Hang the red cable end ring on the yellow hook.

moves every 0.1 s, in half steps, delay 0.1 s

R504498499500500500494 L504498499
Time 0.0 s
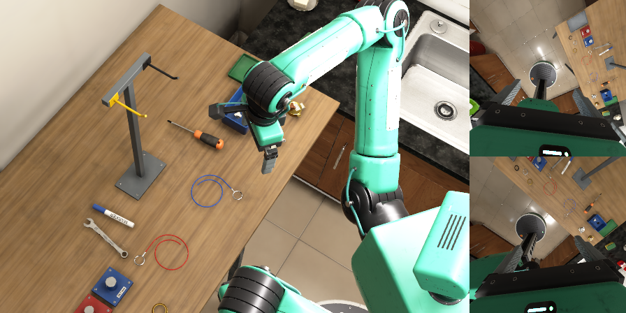C561 R532785416500600500467500594110e597755478 L521760312499600500467500595110e602734277

R503506500e488512511
R500516503498498501491e471530525
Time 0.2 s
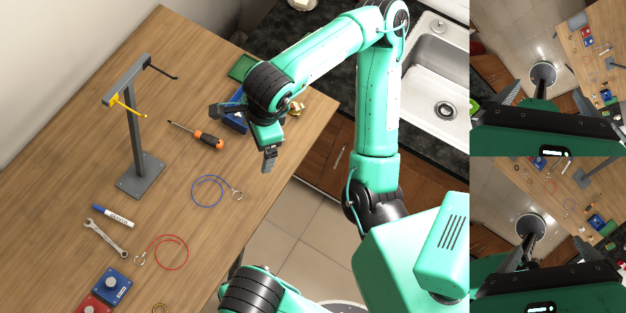C561 R532785416500600500467500595104e596756478 L521760312500600500467500595110e602734277

R494536508497496503500e468546536
R489558515495496504494e476554542
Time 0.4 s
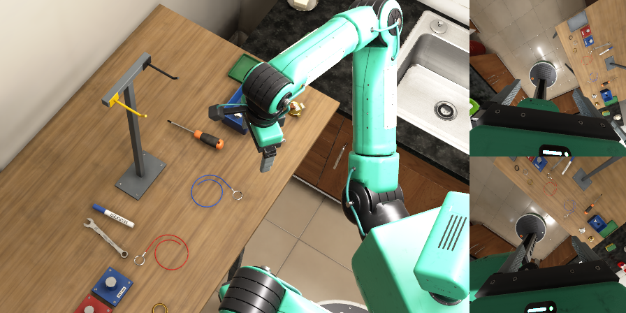C561 R532787417500600499466501594098e594758480 L521760312500600500467500595110e602734277

R486578520494494505500e478568548
R483590523492492507493e477582552
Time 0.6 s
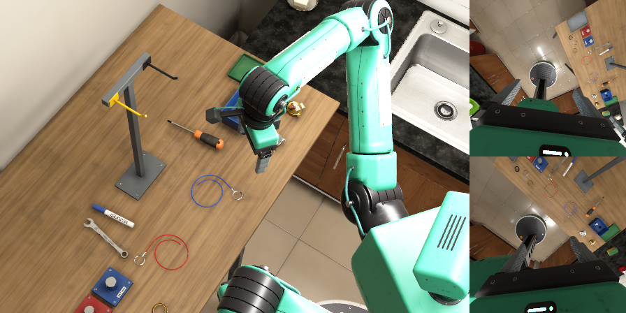C561 R530795419498600497465502594092e592764485 L521760312500600500467500595110e602734278

R482600521491492508500e474596552
R479600521492494507493e473602548
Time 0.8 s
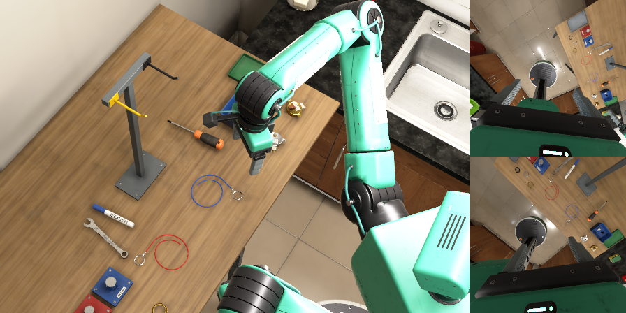C561 R527806422496600494462504592085e589773491 L521760312500600500467500595110e602734277

R476598518494496505500e472604541
R475602514494496505493e478598533
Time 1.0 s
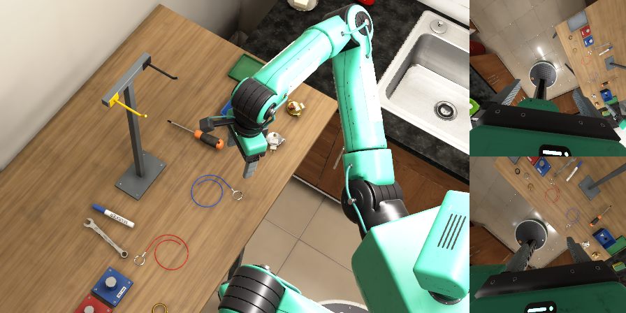C561 R525817424494599491460506591078e587784496 L521760312500600500467500595110e602734277

R475600508494494505500e490576522
R474598504494496505493e502542511
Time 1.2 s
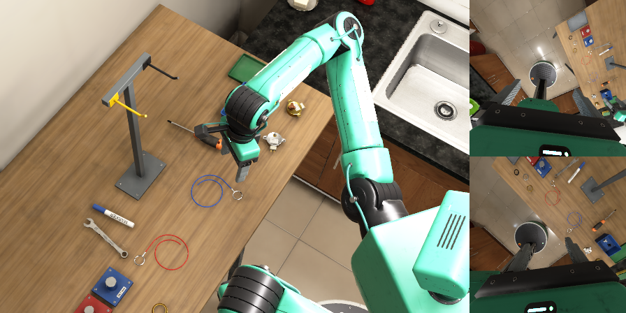C561 R521828426492599488458508590071e584795500 L521760312500600500467500595110e602734277

R472598501497498505500e501520504
R466600498498498504493e487514501
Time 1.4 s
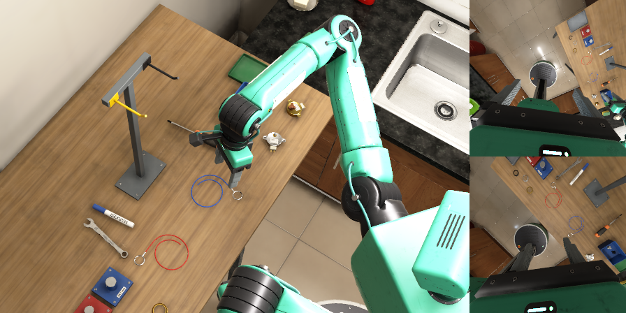C561 R518839426491598485457509590064e584800501 L521760312500600500467500595110e603734277

R462596493e470520499
R458596489500500503493e457538500
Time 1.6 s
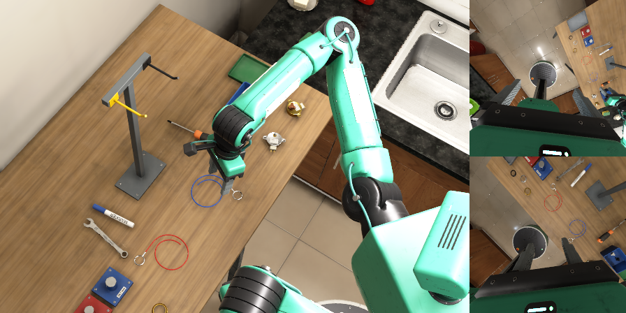C561 R514850426490598485456509589057e583802501 L521760312499600500467500595110e603734277

R456596486 L502500499
R454592481501500502496
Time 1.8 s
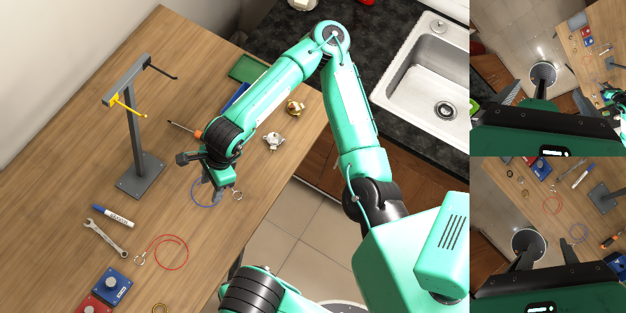C561 R509861424489598484456509589050e579806501 L521760312500600500467500595110e602734277

R455588479
R449588475503500500500
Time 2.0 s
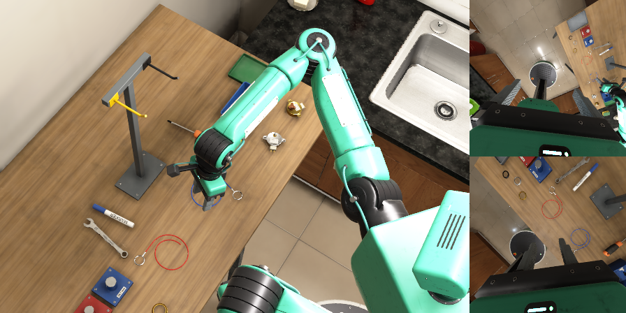C561 R503871422489598485455509589046e572813500 L521760312500600500468500595110e602734277

R446588475506498498500
R444586475506498498500
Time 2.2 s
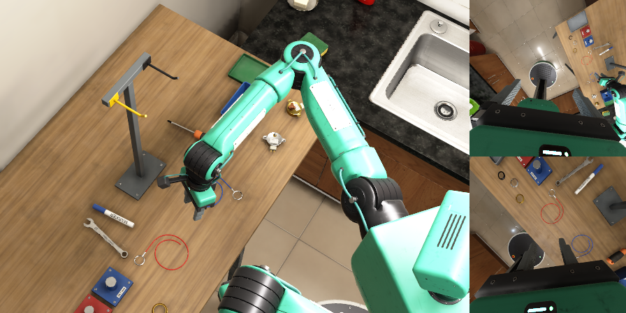C561 R496883419491599486455508589046e562831497 L521760312499600500467500595110e603733277

R444584475506498498500
R442584474507496496500
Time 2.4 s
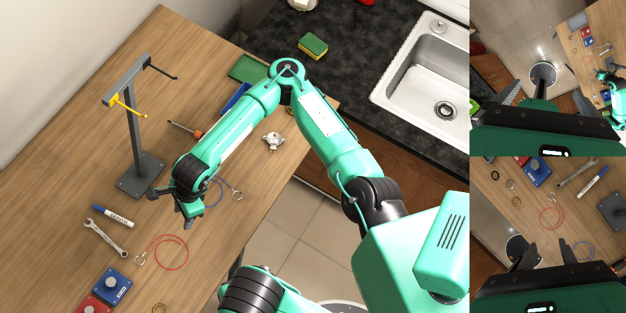C561 R491890417492599487454507588046e558837495 L521760312500600500467500595110e603733277

R441582475510494496500
R439582476510494496500
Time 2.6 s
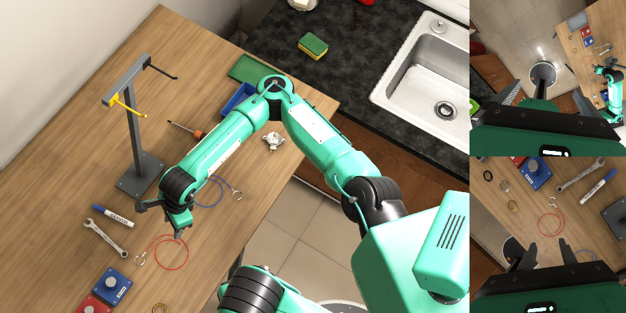C561 R484900414494599490452506588046e553848489 L521760312500600500467500595110e603733277

R438580478509494495500
R438582478509492495500
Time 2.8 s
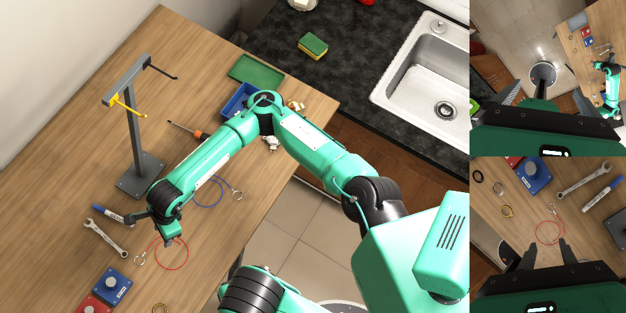C561 R477909411496600493450504586046e547857483 L521760312500600500467500595110e603733277

R443574481509492498500
R449566484509494498500
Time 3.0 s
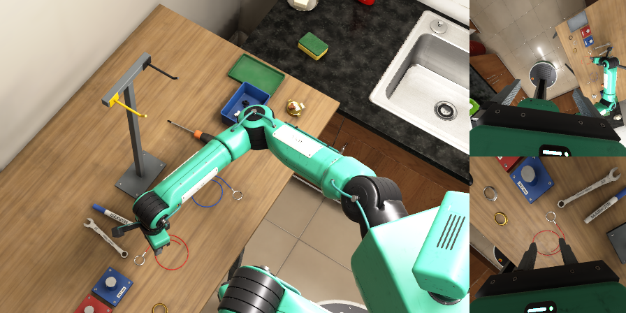C561 R469920408498600497446502584046e540866472 L521760312500600500467500595110e603733277

R461550489506496498500
R475530493504498499500
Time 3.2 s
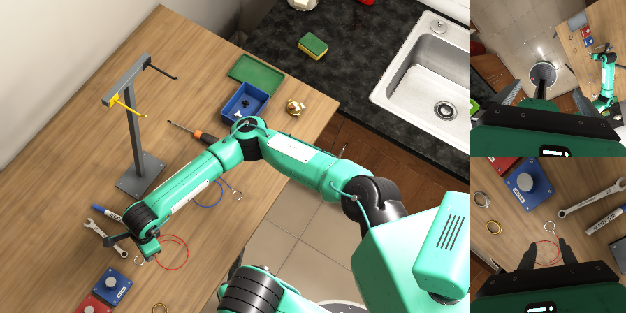C561 R465925407499600499445501584046e538867469 L521760312500600500467500595110e603733277

R487514498
R497502500500500500500
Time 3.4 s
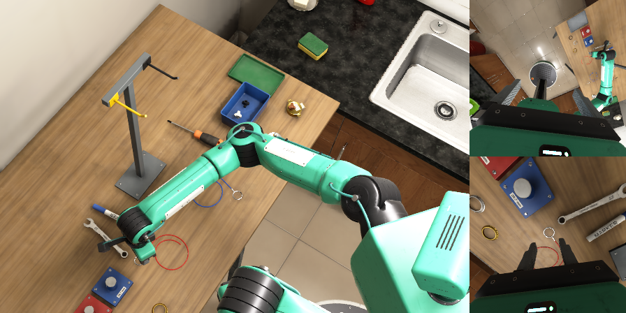C561 R462928406500600500444500583046e536869465 L521760312500600500467500595110e603733277

R503498500
hold
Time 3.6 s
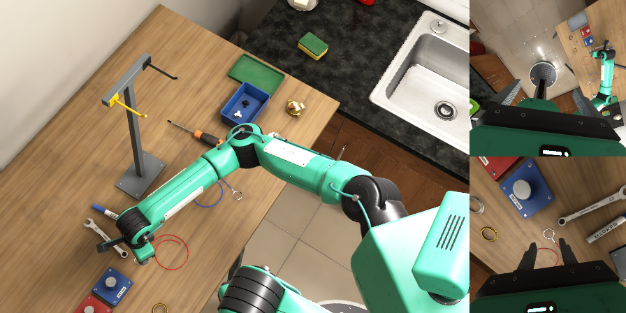C561 R462928406500600500444500583046e535870464 L521760312500600500467500595110e603733277

hold
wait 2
R504496499
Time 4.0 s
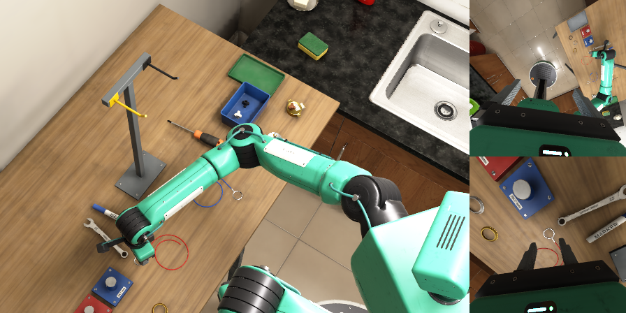C561 R462928406500600500444500583046e535870464 L521760312500600500467500595110e603733277

R504494499
hold
hold
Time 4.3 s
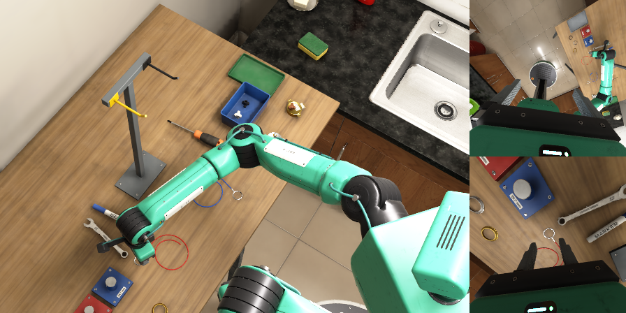C561 R462928406500600500444500583046e535870464 L521760312500600500467500595110e603733277

R503498497
R502506499
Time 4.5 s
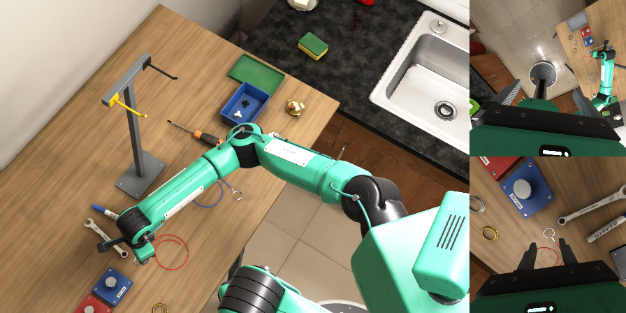C561 R462927406500600500444500583046e535870464 L521760312500600500467500595110e603733277

R500514500500502500500
R500526500501506502500
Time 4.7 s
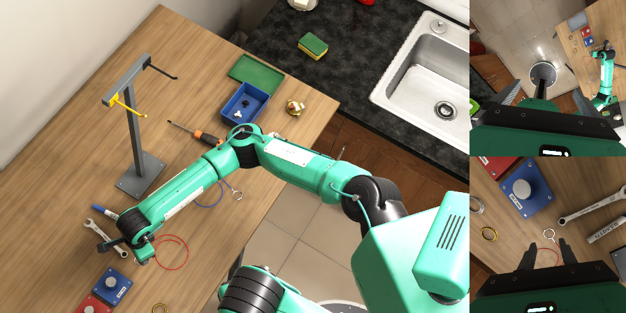C561 R462929406500600500445500583046e535870464 L521760312500600500467500595110e603733277

R498536501501508502500
R498538501500508500500
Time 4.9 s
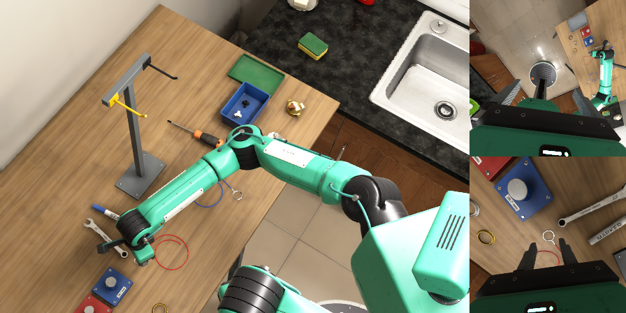C561 R462932407500600500447500585046e536871464 L521760312500600500467500595110e603733277

R500534500500506500500
R503528500
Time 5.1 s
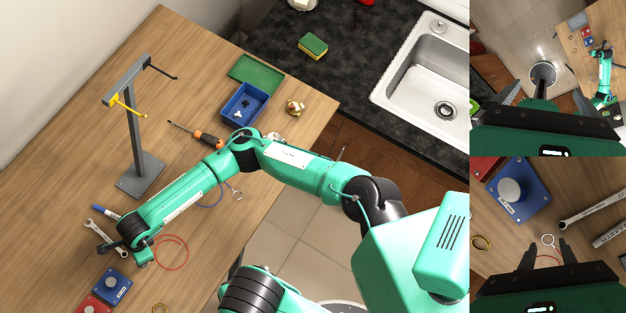C561 R461936407500600500449500586046e536872463 L521760312500600500467500595110e603733277

R503520500
R502510499
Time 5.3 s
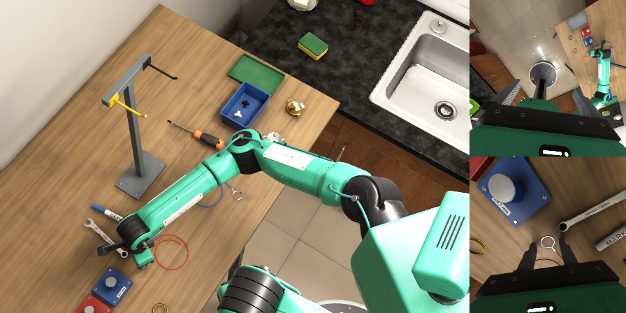C561 R461940407500600500450500587046e536874462 L521760312500600500467500595110e603733277

R502504499
R502504499
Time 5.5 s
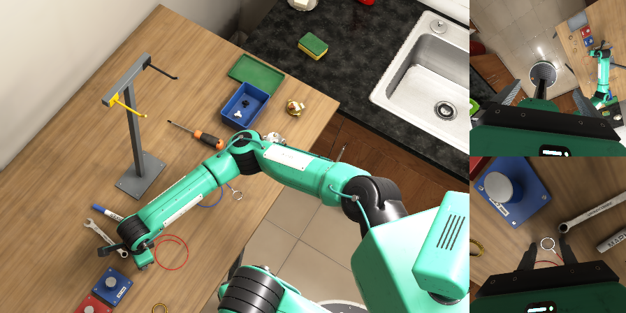C561 R461941407500600500450500586046e536874462 L521760312500600500467500595110e603733277

R502504499
hold
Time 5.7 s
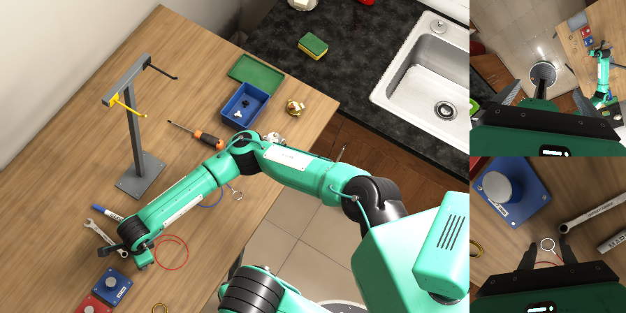C561 R461941407500600500450500586046e536874461 L521760312500600500467500595110e603733277

hold
R502502499500502500470
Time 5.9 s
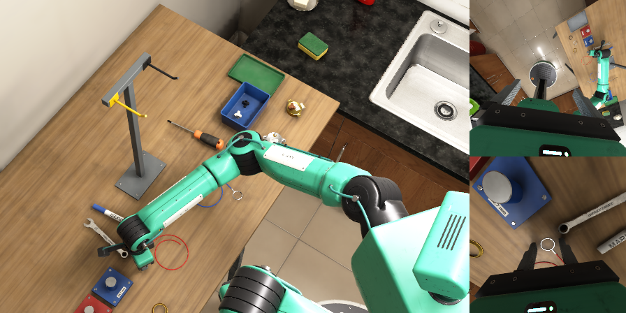C561 R461941407500600500450500586046e536874461 L521760312499600500467500595110e603733277

hold
R501502502
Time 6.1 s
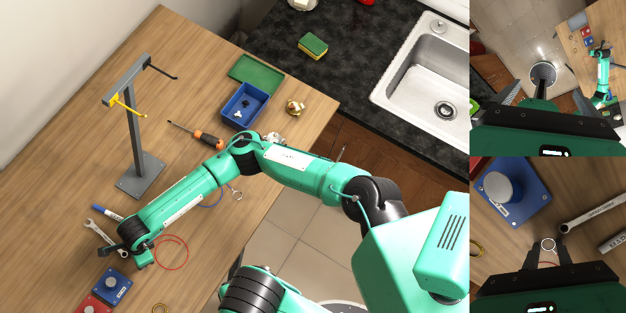C561 R461941407500600500450501587030e536874461 L521760312500600500467500595110e603733277

R503502500
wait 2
R503494500
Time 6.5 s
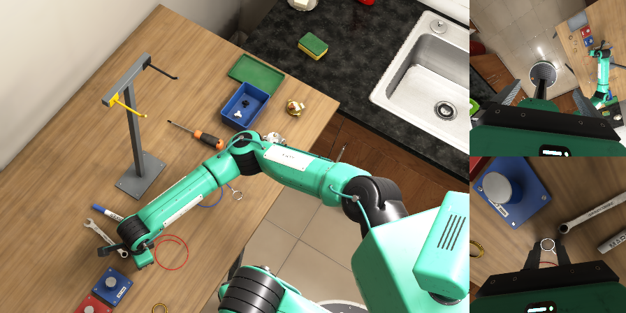C561 R461941407500600500450500587030e536874461 L521760312500600500467500595110e603733277

R503482500501500502500
R503458500500502503500
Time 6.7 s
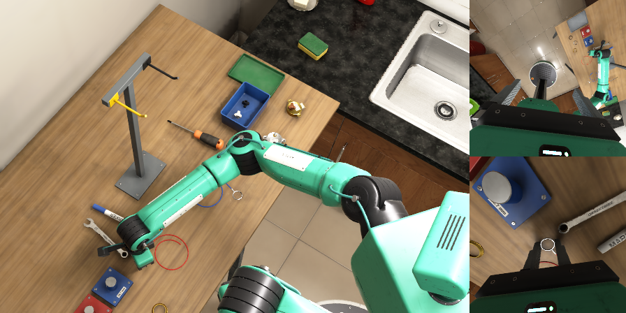C561 R461941407500600500450500587030e536874461 L521760312500600500467500595110e603733277

R505438503500504506500
R511420509498508510500
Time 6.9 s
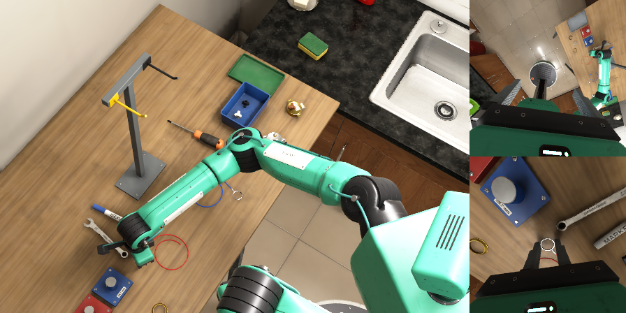C561 R461936407498600500451499587030e536873463 L520760312500600500467500595110e603733277

R516410512498512515500e519470542
R519400518497518521500e528466550
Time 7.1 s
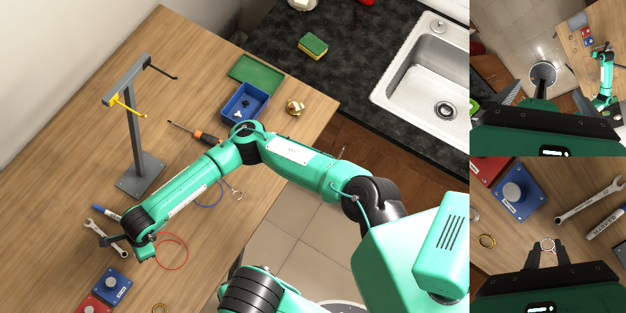C561 R462927408494600499454498589030e537869467 L521760312500600500467500595110e603733277

R520396520496520525500
R521396521496522525500
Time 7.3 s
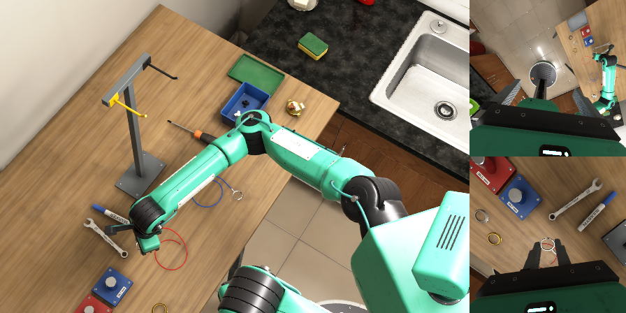C561 R464916411485599499461495592030e540865473 L521760312500600500467500595110e603733277

R521396521496522525500
R523396520494522527500
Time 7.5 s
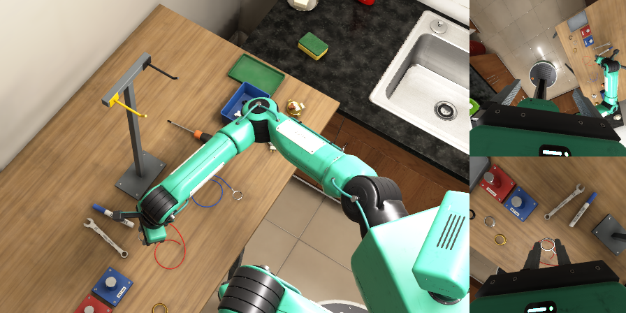C561 R466905413475597499470493595030e544860479 L521760312500600500467500595110e603733277

R524396519494522527500
R524394519496520525500
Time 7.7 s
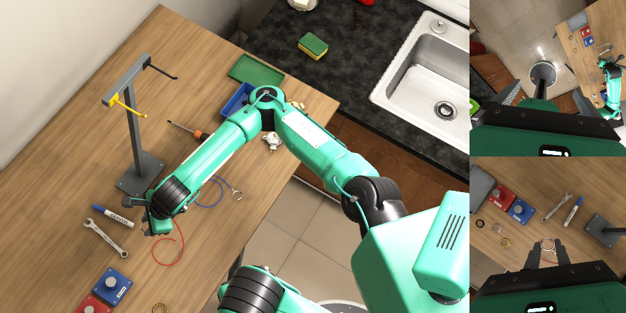C561 R469894415465594500479492597030e548853484 L521760312500600500467500595110e603733277

R523394517497520527500
R521394518495522528500
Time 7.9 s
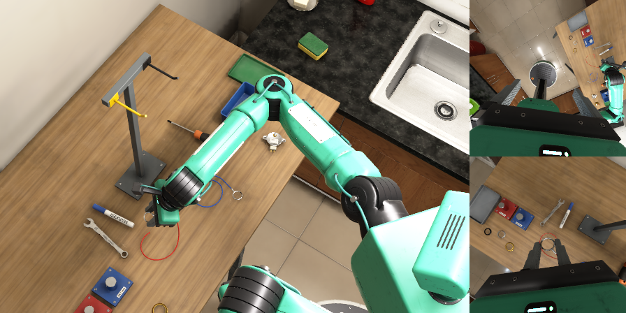C561 R471882418456590501487492599030e551847489 L521760312500600500467500595110e603733277

R521392518495522528500
R520392520497520527500
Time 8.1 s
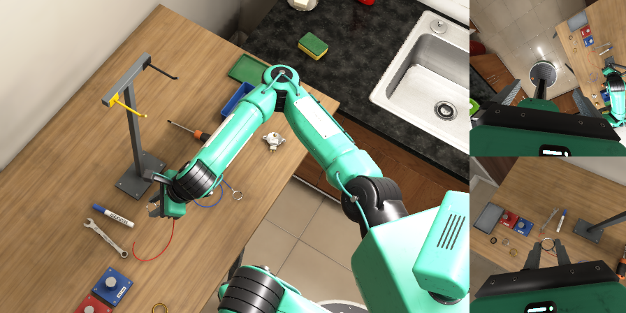C561 R473871420447585504496493600030e555841492 L521760312500600500467500595110e603733277

R520392520497520527500
R517390522497522527500
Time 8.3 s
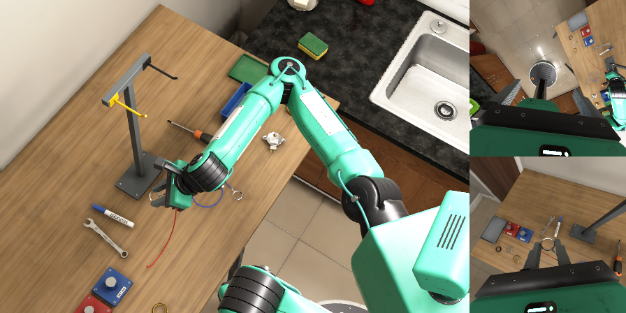C561 R475860422439579507505494600030e557835494 L521760312500600500467500595110e603733277

R515390524497520527500
R512392526497520527500
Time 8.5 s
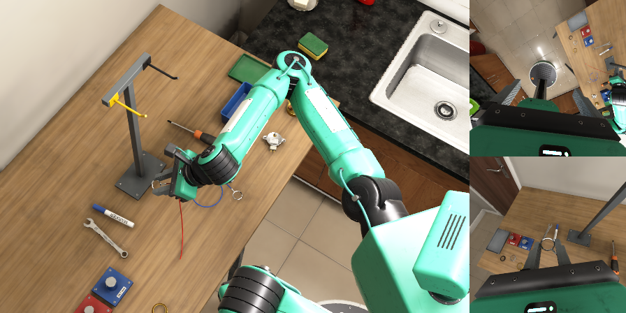C561 R477848425432573511513497599030e560831496 L521760312500600500467500595110e603733277

R512392529495520528500
R509392532497520527500
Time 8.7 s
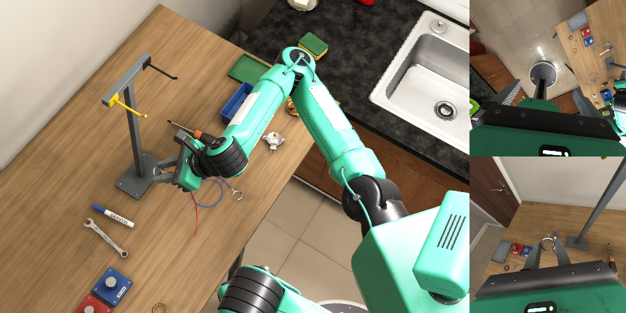C561 R478836428426566516521500598030e561828497 L521760312500600500467500595110e603733277

R508390533496520525500
R506392534496518525500
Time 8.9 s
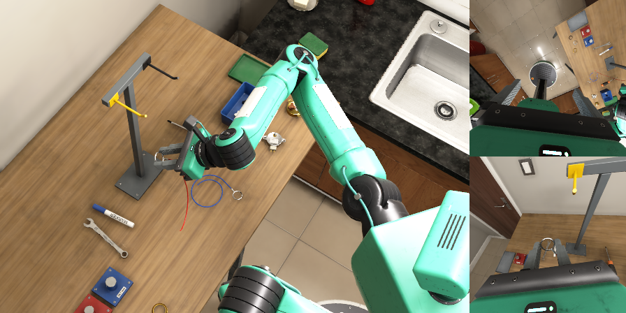C561 R479825432421558520528504596030e562826497 L521760312500600500467500595110e603733277

R505396536498518525500
R505406533499516523500
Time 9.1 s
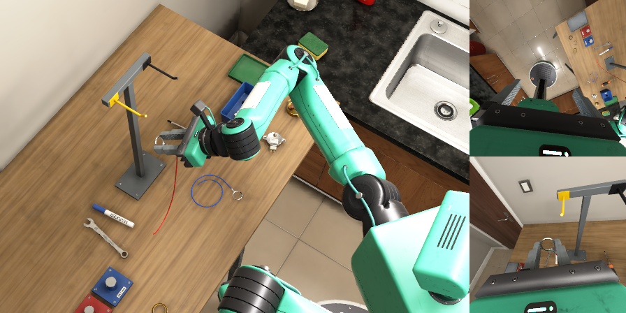C561 R479810437417550526535510593030e560827496 L521760312500600500467500595110e603733277

R504418529499514520500
R502440520499510514500
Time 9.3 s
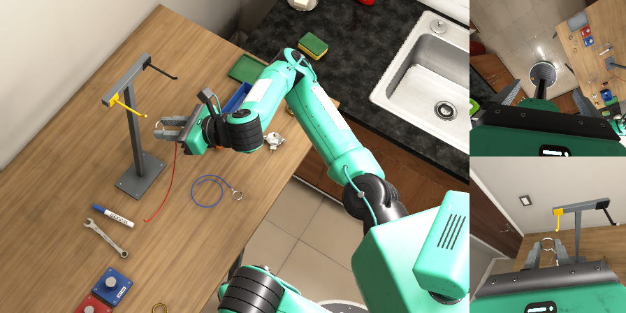C561 R480804439415545529538512592030e558827495 L521760312500600500467500595110e603733277

R502460511498508510500
R504480505
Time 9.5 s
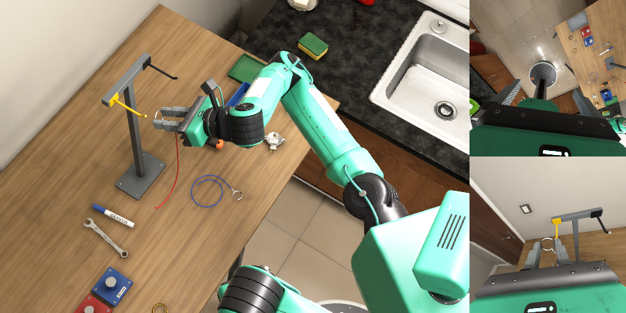C561 R479798441415542531540515590030e556829494 L521760312500600500467500595110e603733277

hold
hold
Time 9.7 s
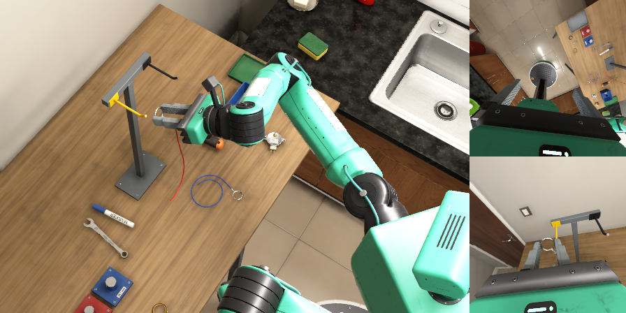C561 R479797442414541532541516590030e554829493 L521760312500600500467500595110e603733277

hold
hold
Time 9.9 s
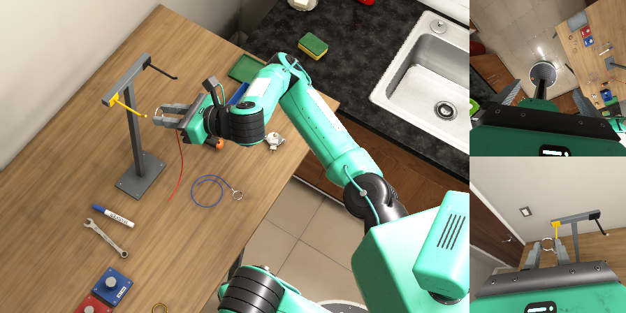C561 R479797442414541532541516590030e554829493 L521760312500600500467500595110e603733277

hold
hold
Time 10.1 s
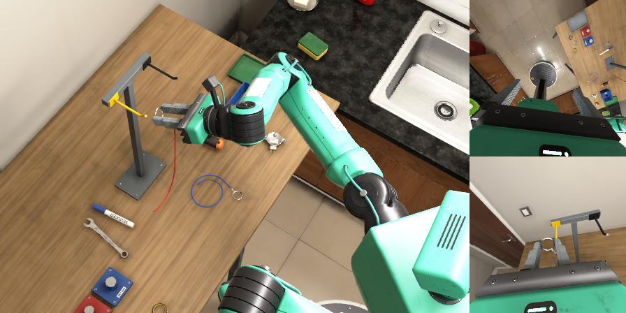C561 R479797442414541532541516590030e554829493 L521760312500600500467500595110e603733277

R505498496
hold
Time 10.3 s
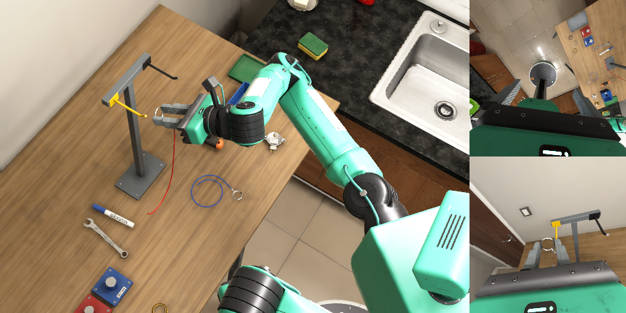C561 R479797442414541532541516590030e554829493 L521760312500600500467500595110e603733277

hold
hold
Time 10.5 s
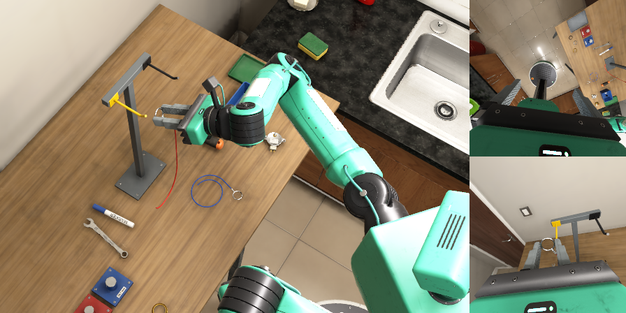C561 R479797442414541532541516590030e554829493 L521760312500600500467500595110e603733277

hold
hold
